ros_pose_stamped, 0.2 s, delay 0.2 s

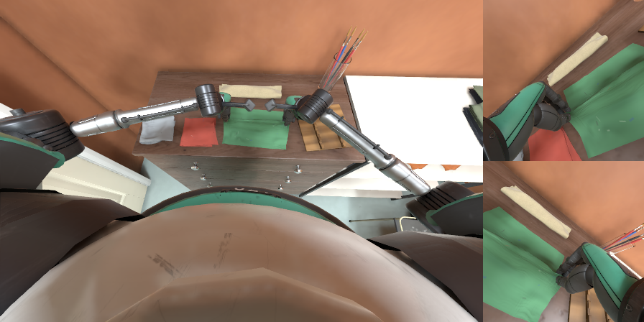R 459 -122 215, 0 1 -100, 100 3 0, 0, tips 14 34 125, 21 48 125, 4 49 126, -13 47 122, -28 49 110. L 451 104 214, 0 0 -100, -100 -1 0, 0, tips 15 -37 124, 21 -50 125, 4 -49 125, -13 -47 122, -28 -49 109. Base. Head 6 66. Camera 72 6 718, 38 4 -93, 10 -100 0
right_pose: {position: {x: 0.4586, y: -0.1221, z: 0.2149}, orientation: {x: -0.698, y: -0.716, z: -0.003, w: 0.002}}
right_gripper: {position: 0.0000}
right_thumb: {thumb_x: 0.0139, thumb_y: 0.0336, thumb_z: 0.1248}
right_index: {index_x: 0.0207, index_y: 0.0478, index_z: 0.1247}
right_middle: {middle_x: 0.0042, middle_y: 0.0488, middle_z: 0.1263}
right_ring: {ring_x: -0.0126, ring_y: 0.0475, ring_z: 0.1220}
right_little: {little_x: -0.0280, little_y: 0.0494, little_z: 0.1095}
left_pose: {position: {x: 0.4510, y: 0.1039, z: 0.2138}, orientation: {x: -0.712, y: 0.702, z: 0.002, w: 0.001}}
left_gripper: {position: 0.0000}
left_thumb: {thumb_x: 0.0146, thumb_y: -0.0372, thumb_z: 0.1245}
left_index: {index_x: 0.0213, index_y: -0.0500, index_z: 0.1254}
left_middle: {middle_x: 0.0042, middle_y: -0.0494, middle_z: 0.1249}
left_ring: {ring_x: -0.0125, ring_y: -0.0474, ring_z: 0.1220}
left_little: {little_x: -0.0278, little_y: -0.0490, little_z: 0.1091}
base: {forward: 0.0000, left: 0.0000, turn_left: 0.000}
head: {pan: 0.100, tilt: 1.151}

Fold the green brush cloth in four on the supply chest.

right_pose: {position: {x: 0.4557, y: -0.1224, z: 0.2458}, orientation: {x: -0.698, y: -0.716, z: -0.003, w: 0.002}}
right_gripper: {position: 0.0004}
right_thumb: {thumb_x: 0.0160, thumb_y: 0.0476, thumb_z: 0.1208}
right_index: {index_x: 0.0203, index_y: 0.0450, index_z: 0.1234}
right_middle: {middle_x: 0.0046, middle_y: 0.0442, middle_z: 0.1238}
right_ring: {ring_x: -0.0126, ring_y: 0.0474, ring_z: 0.1220}
right_little: {little_x: -0.0279, little_y: 0.0494, little_z: 0.1095}
left_pose: {position: {x: 0.4487, y: 0.1034, z: 0.2450}, orientation: {x: -0.712, y: 0.702, z: 0.006, w: -0.001}}
left_thumb: {thumb_x: 0.0157, thumb_y: -0.0478, thumb_z: 0.1214}
left_index: {index_x: 0.0204, index_y: -0.0423, index_z: 0.1230}
left_middle: {middle_x: 0.0042, middle_y: -0.0483, middle_z: 0.1244}
left_ring: {ring_x: -0.0125, ring_y: -0.0479, ring_z: 0.1220}
base: {forward: 0.0000, left: 0.0001, turn_left: 0.000}
